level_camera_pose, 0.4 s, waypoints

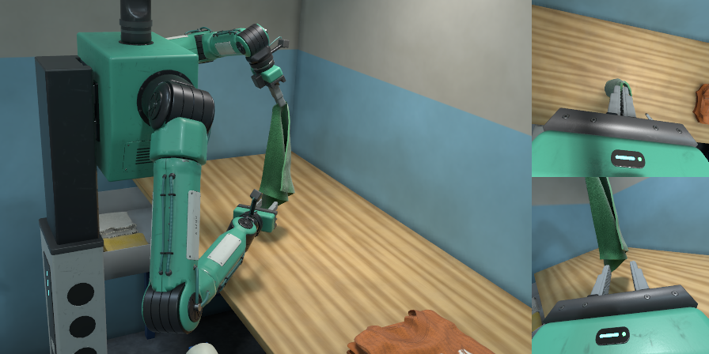R 48 711 1561, 33 0 94, 94 -1 -33, 36. L 71 456 1743, 44 87 23, 45 0 -89, 3. Base. Camera 1696, 2 37 93, 100 -6 0
R512678640533500594594499467036 L518614686544587523545500411003 B500500500

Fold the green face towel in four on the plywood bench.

L518614686545587522545500411000
